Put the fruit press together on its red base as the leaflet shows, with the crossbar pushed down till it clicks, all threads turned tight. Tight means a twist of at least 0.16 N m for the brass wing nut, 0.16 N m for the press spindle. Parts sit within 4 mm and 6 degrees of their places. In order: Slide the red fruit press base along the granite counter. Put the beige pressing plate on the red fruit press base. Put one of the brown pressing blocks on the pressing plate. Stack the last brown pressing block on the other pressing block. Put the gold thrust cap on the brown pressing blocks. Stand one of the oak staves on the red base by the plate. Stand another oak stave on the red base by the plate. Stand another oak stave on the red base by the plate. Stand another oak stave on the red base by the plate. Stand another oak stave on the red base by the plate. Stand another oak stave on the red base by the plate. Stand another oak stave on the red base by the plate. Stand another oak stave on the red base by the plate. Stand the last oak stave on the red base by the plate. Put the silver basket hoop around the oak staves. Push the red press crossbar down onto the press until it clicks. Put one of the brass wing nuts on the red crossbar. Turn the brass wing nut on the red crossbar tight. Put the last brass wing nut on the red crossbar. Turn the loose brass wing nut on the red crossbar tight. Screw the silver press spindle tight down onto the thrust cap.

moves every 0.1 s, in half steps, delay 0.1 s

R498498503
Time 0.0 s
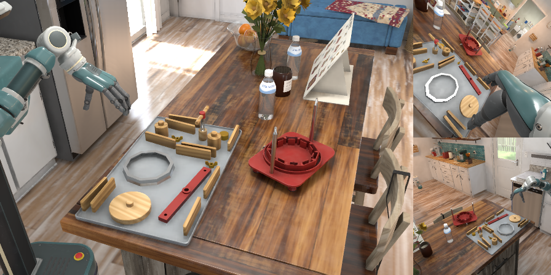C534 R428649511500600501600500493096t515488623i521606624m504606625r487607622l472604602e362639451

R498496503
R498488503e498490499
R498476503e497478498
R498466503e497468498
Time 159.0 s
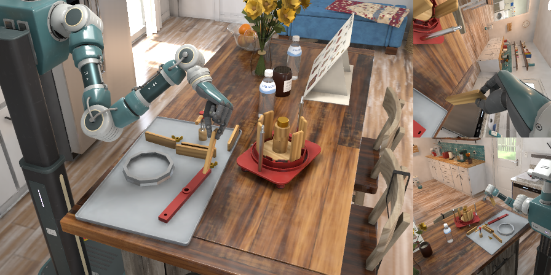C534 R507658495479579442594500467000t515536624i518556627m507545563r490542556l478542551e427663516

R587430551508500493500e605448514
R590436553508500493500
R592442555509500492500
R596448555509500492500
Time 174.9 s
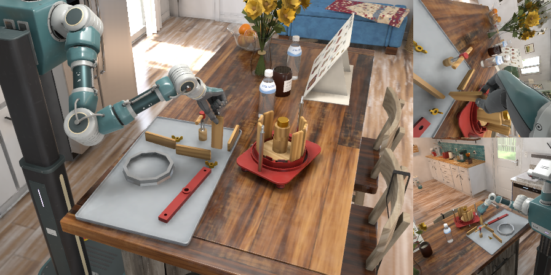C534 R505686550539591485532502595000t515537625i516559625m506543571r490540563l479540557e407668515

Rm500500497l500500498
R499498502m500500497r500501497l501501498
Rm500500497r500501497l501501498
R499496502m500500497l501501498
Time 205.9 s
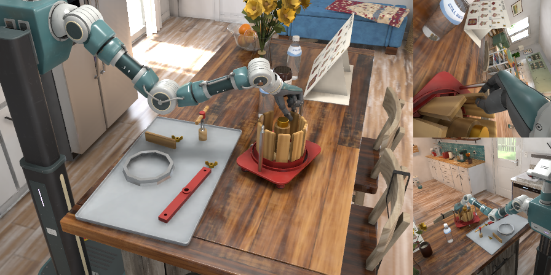C534 R568689559530592476567497574001t515535624i516559625m506545563r490543555l478542551e462668560

R494462501t500496500i500504500
R469444501503498502500t500494500i499505500m500500502r500499504l501498503
R435440503508496509500m500499507l500499503
R405452506512492514500m500499505r500498507l500499504
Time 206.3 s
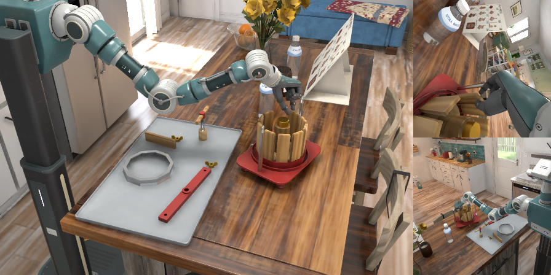C534 R562679559528594479566497575009t515530624i516564625m507544565r490542558l478541553e461668558

R384470507512490517500r500499503l500499502
R374486507513490520500t500499500m500499504l501498504e462538504
R373498509514490521500r500500502
R374506510514490521500l501499503e450534480
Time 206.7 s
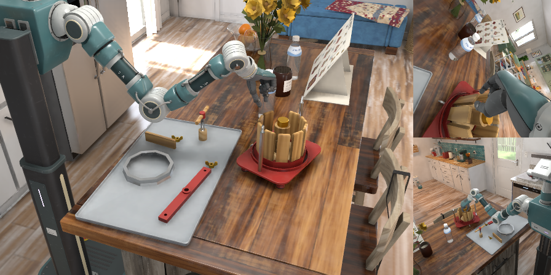C534 R536675561518598490561497579010t515529624i515565625m507543571r490541562l478539557e453676559

R374510510513490522500m500500502r500500502e434528442
R373516509513488522500m500501502r500500502l500500501e419520421
R374520510513488522500r500500502l500500501e410512414
R374526510513490522500e401504412
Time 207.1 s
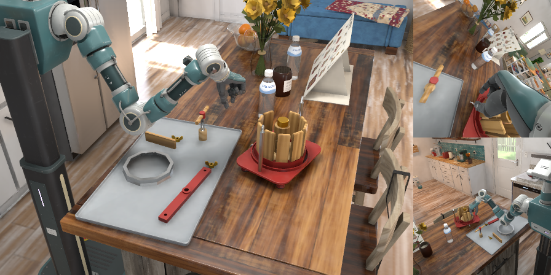C534 R509678563503600499555499583011t515528624i515565625m507543573r490540565l478539559e435682544

R376532511513490522500e393492413
R379540511513490522500r500500501e385478413
R382546510511490521500e382466418
R387556510511490521500e388476450
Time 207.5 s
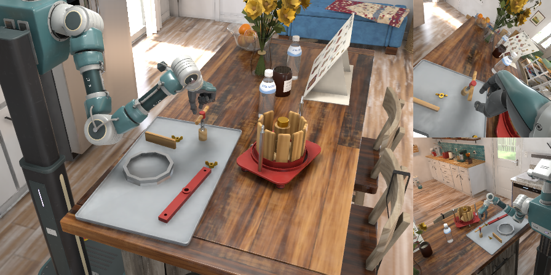C534 R483686565488599507550500587011t515528624i515565625m507543574r490540566l478539560e410678526

R397568510511492518500e399498491
R420580509509494514500e417512517
R446588509504496511500e438516526
R471578505502498507500
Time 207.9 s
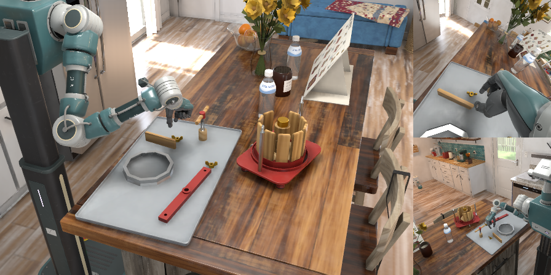C534 R465702566477597512546500589011t515528624i515565625m507543574r490540566l478539560e391680527

R489556502
R497530500
R499510502
hold
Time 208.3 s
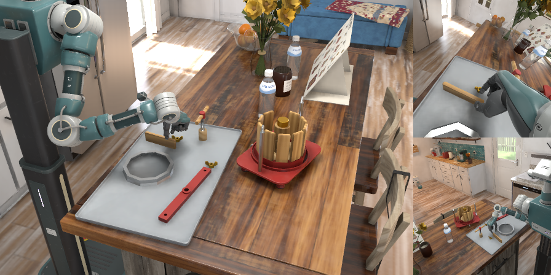C534 R463710566476596512545500589011t515528624i515565625m507543574r490540566l478539560e388681529

hold
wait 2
R502500504
R504500505
hold
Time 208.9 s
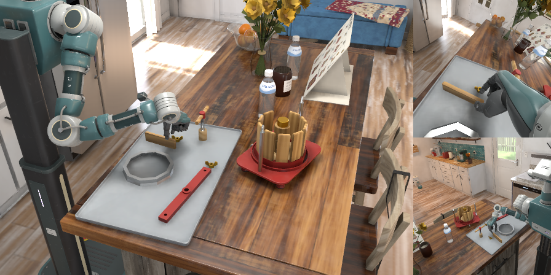C534 R464710566476596512545500589011t515528624i515565625m507543574r490540566l478539560e388681529

hold
R498502503
R499512502
R502522501497500500500
R500526503
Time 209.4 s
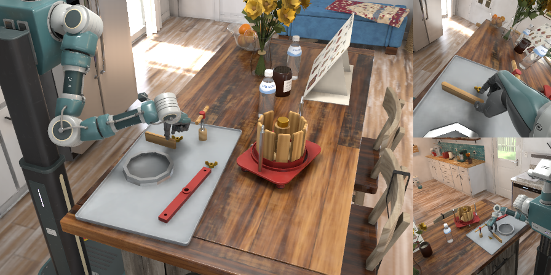C534 R464712566476596512545500589011t515528624i515565625m507543574r490540566l478539560e388681530

R500526503
R500522503
R500516503
R498508503
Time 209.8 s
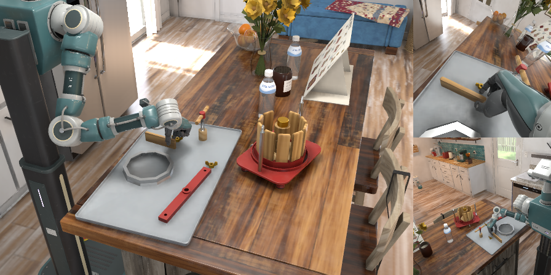C534 R464718566476596511545501589011t515528624i515565625m507543574r490540566l478539560e388682531

hold
hold
hold
Rt500505500i500495500
hold
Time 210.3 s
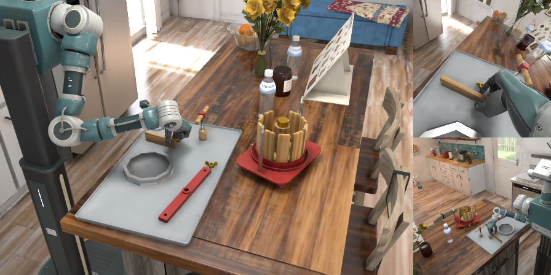C534 R464718567476596511545501589011t515528624i515565625m507543574r490540566l478539560e388682531

Rt500505500i501495500
Rt500505500i501494500
Rt500504500i501495500
Rt500504500i500495500
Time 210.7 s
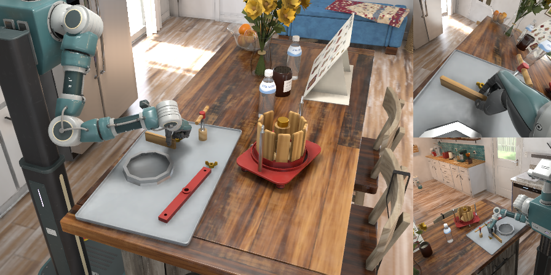C534 R464718566476596511545501589001t515535625i516558626m507543574r490540566l478539560e388682531

Rt500502499i500497499
Rt500503499i500497499m500500499r500500498l501500499
R499492502m500500498l501501498
R499478502m500500497r500500497
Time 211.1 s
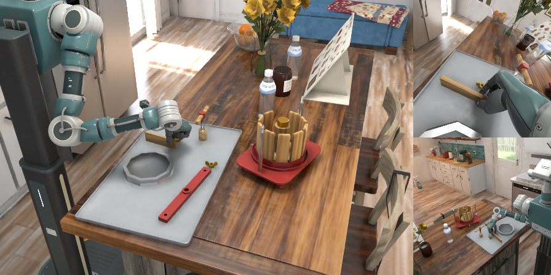C534 R464718566476596511545501589000t515535625i516557626m507543573r490540565l479539559e388682531

R500462503498500496500l500501498
R504452501494500491500
R508444496491500483500e504494491
R513442492487500475500e502492491
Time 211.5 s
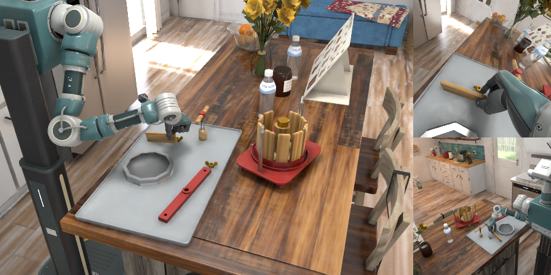C534 R465709566481598509545501589000t515535625i516557626m507543571r490540563l479540557e388680529

R516440492486500472500e500492490
R518440493485500471500
R516444495485500473500
R515448494487500475500
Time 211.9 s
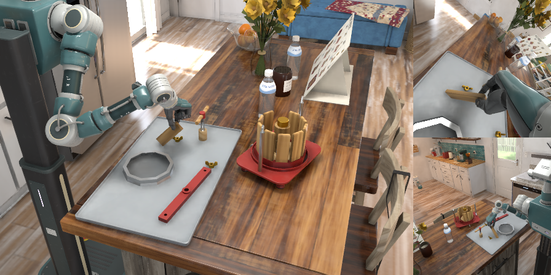C534 R470697563502600498546501589000t515535625i516557626m507543571r490540563l479540557e388678526

R514456495487500478500
R510464497489500482500
R508472499494500485500
R506478499496500489500
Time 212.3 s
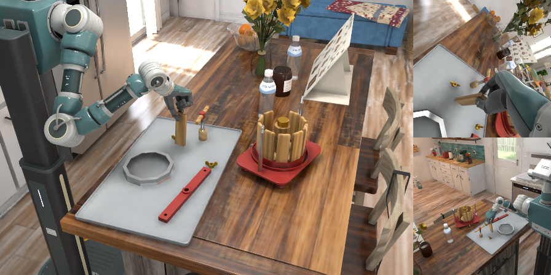C534 R474688562517598489546502589000t515535625i516557626m507543571r490540563l479540557e388677524

R503488500496500495500
R499496502497500498500
R498498503
hold
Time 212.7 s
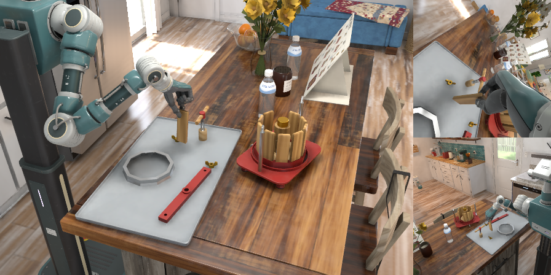C534 R475685561521597487546502589000t515535624i516557626m507543571r490540563l479540557e388676524

hold
hold
R500498503t500504498i501495498
R500496503t501509497i502491497m500500498r500501498l500500498
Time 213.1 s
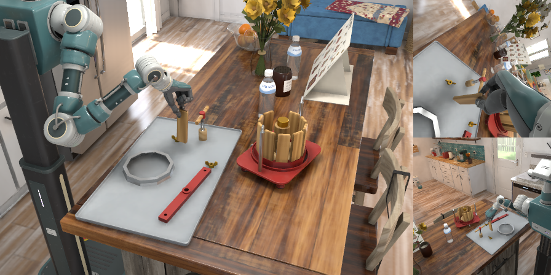C534 R474685561521597487546502589000t515535624i516557626m507543571r490540563l479540557e389676524

R498496503t501511496i502489496m500500497r500500497
Rm500500497l501501498
Rt501511497m500500497r500500497l501501498
Rm500500497l501501498
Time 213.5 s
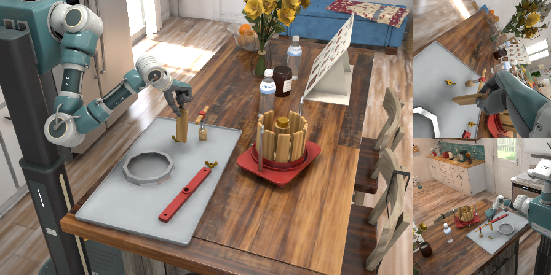C534 R474685561521597487546502589000t515536624i516556625m507544568r490541560l479540555e389676524

R499496502m500500497r500501497l500500498
R500478503
R505454504m500501498r500501498l500500498e537490485
R525432504500496500500e572482472
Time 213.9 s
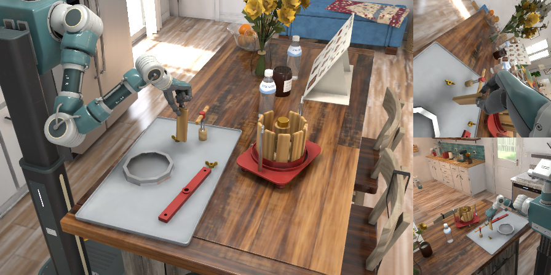C534 R475681561521597487546502589000t515536624i516556625m507544565r490541557l479541552e392675522

R550420503501494498500
R576420503500490497500m500501499r499501499l500501499
R593424503500488497500
R602432505502488497500
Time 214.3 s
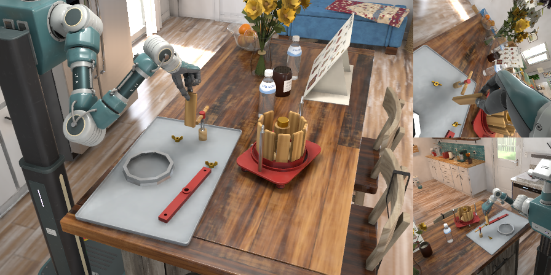C534 R488665561523597489541501591000t515536624i516556625m507545563r490542556l478542551e417666515

R605438504501488496500
R608444504501486496500
R610450504501486496500
R614458502502486494500
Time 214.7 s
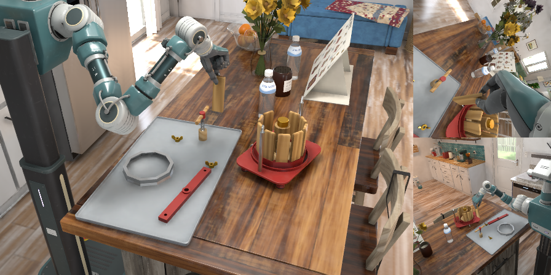C534 R512652562525597493531499595000t515536624i516556625m507546563r490543556l478542551e440654517

R617466501502486494500
R620476501502486494500
R622488502500486493500
R616512503500486493500
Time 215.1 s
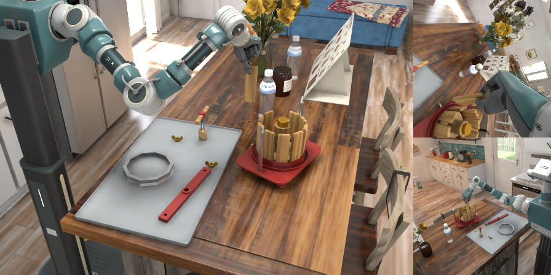C534 R538646562528596498520496598000t515536624i516556625m507546563r490543556l478542551e459642525

R604540502501488496500
R568578499501494496500
R531608499499498494500e501516508
R505614496e488532499
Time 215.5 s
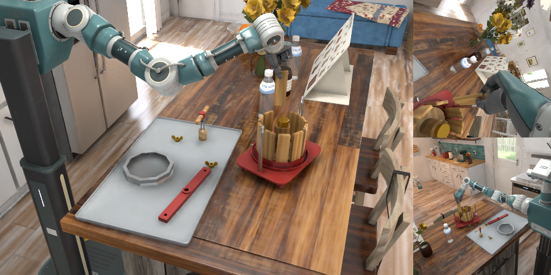C534 R558658563530595502513494599000t515536624i516556625m507546563r489543556l478542551e466638531

R497604498e488536503
R494580501e492530507
R496552502500500500500e498514506
R494526501
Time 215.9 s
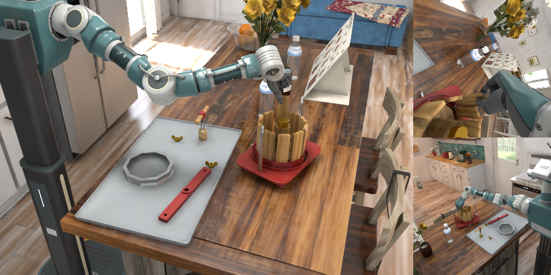C534 R558677562531595501513495599000t515536624i516556625m507546563r489543556l478542551e463644531

hold
hold
hold
hold
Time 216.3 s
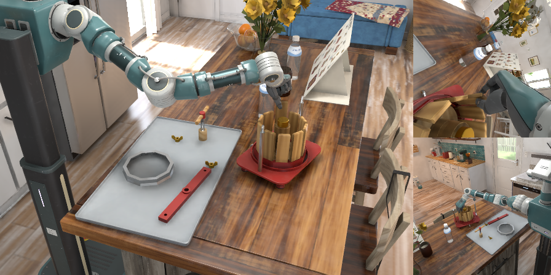C534 R558679562531595501513495599000t515536624i516556625m507546563r489543556l478542551e463644531

hold
hold
R494498501
hold
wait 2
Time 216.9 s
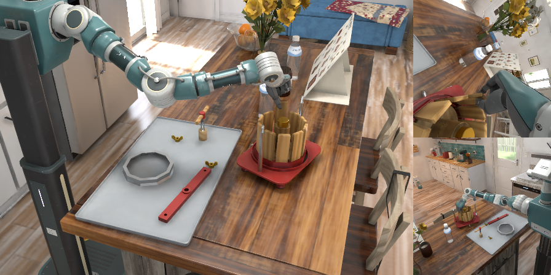C534 R558679562531595501513495599000t515536624i516556625m507546563r489543556l478542551e462644531

R496500499
R495502496498498499500
R495504494
R495506496
R497508500
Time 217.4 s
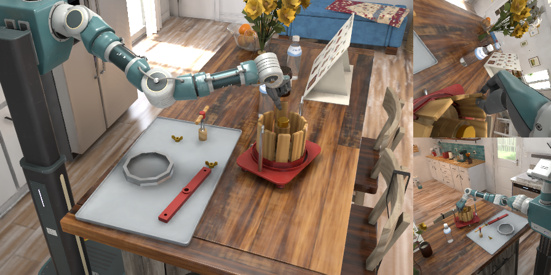C534 R557680561531595501512495599000t515536624i516556625m507546563r489543556l478542551e462645531

R496510502
R496510502
R496510502
R496508502
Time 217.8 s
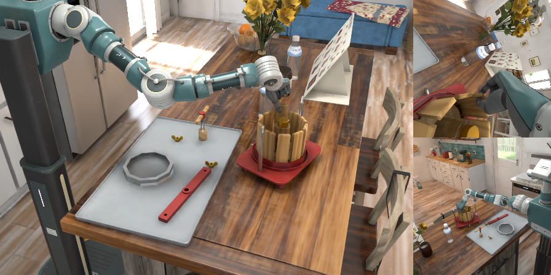C534 R557683561531595501512495599000t515536624i516556625m507546563r489543556l478542551e462646531

R496508502t502511496r500501500
R497508500
R497510500
R496510502
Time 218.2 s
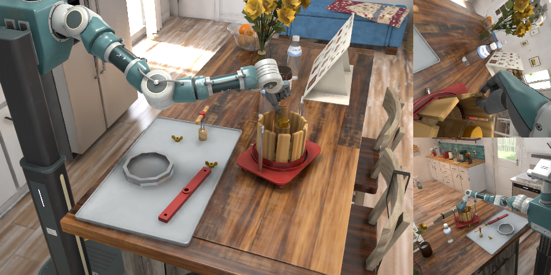C534 R557685561531595501512495599000t515536624i516556625m507546563r490543556l478542551e462646531

R496510502
R497508500
R497508500
R496506502
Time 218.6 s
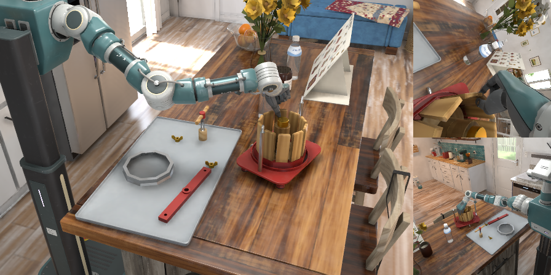C534 R557687561531595501512495599000t515536624i516556625m507546563r490543556l478542551e462647532

hold
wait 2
R497498500t501505498i501495498
Rt500499500i500499500
R496496502i500501500
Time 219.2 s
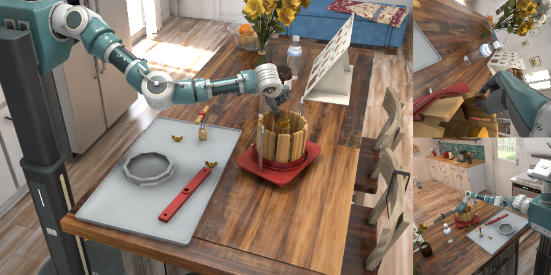C534 R557688561531595501512495599000t515536624i516556625m507546563r490543556l478542551e462647532

R496492502t500499500i500502500
R496480502t500499500i500502500
R496464502t500497500i499503500
R496448502t500494500i499506500m500498503r500498503l500499503
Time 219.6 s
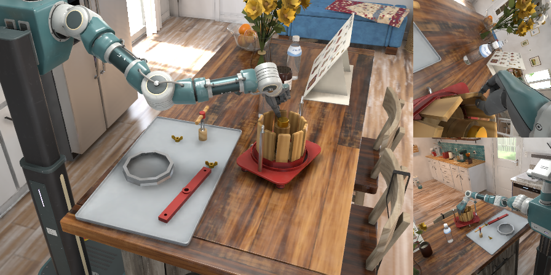C534 R557685561532595501512495599003t515534624i516559626m507546563r490543556l478542551e462646531

R497440500t500496500m500499504r500499503
R499448502m500499507r500498506l501498506
R499464502m500500504r500499504l501499503
R496480502
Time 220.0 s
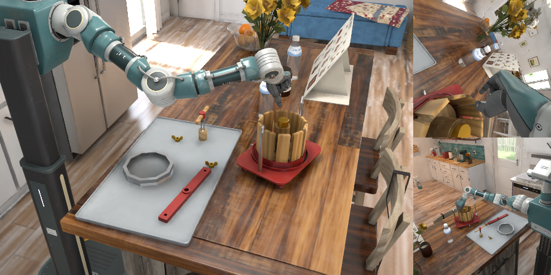C534 R558674561532595501512495599010t515529624i515564626m507544568r490541561l478540555e463643531

Rm499500502r500500502l500500502
Rr500500502
R497500500r500500502
Rm500500502r500500502l500500502
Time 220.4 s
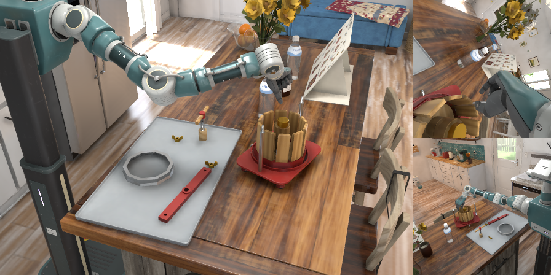C534 R558673561531595501512495599010t515529624i515565626m506544571r490541563l478540557e463643531

Rt500499500m500500503
Rt500495501i500506501m500499507
Rt499483503i500519502m499502522r500500501l501499501
Rt500469502i502531501m498523543
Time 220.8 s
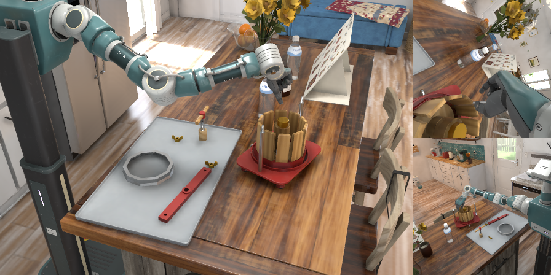C534 R558673561531595501512495599018t515524625i515571627m506542580r490541565l478540559e463643531

Rt500466498i506532498m498555545r500499501
Rt501474496i506522496m499554530
Ri506511497m502540510
Rm502519501
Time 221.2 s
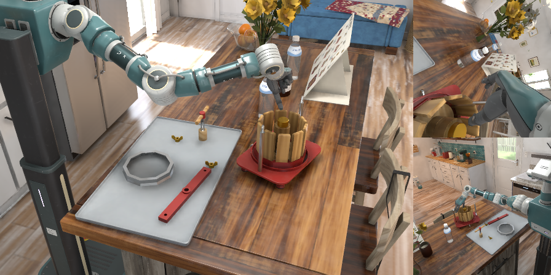C534 R558673561531595501512495599094t515490623i521600626m504597625r490540566l479539560e463643531

Rm502509500
hold
hold
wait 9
R479496494502500501500t500506502i501500500m500499500
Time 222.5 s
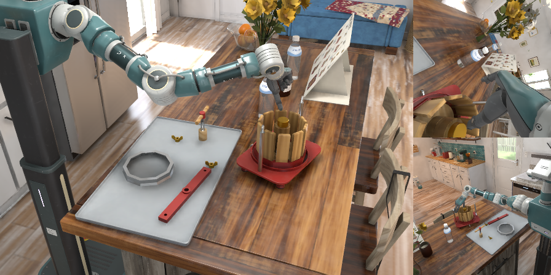C534 R558673561531595501512495599096t515488623i523602625m506606626r490540566l479539560e463643531

R455496486502498504500t500513502i501495500m500493500e477508477
R428504473501498506500t500517501i500490500m500488500
R408516463502498507500t500512500i500492499m500489500
R394526457503496510500t499509499m500489499
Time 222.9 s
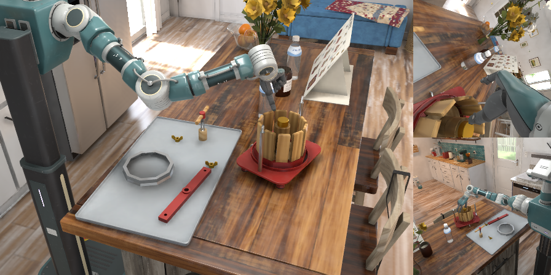C534 R547673557529596502511495599078t516502625i523594627m506597625r490540566l479539560e453649523

R390532456502496511500t499510500i500495499m500488500
R390536456503496510500t500514500i500490500m500488500
R390538456503496510500t500514500i500488500m500488500
R392538458502496511500t500510500i500489500m500488500
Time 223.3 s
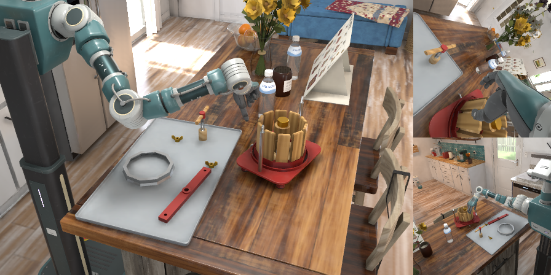C534 R523680547523597504509493599054t515515624i523585626m506584625r490540566l479539560e434658515

R392538458502496511500t500507500i500488500m500488500
R392540458502496511500t500501500i500489500m500495500e413516482
R392542458502496511500t500502500i500495500m500495500e414512485
R393544459502496511500m500499500e414510490
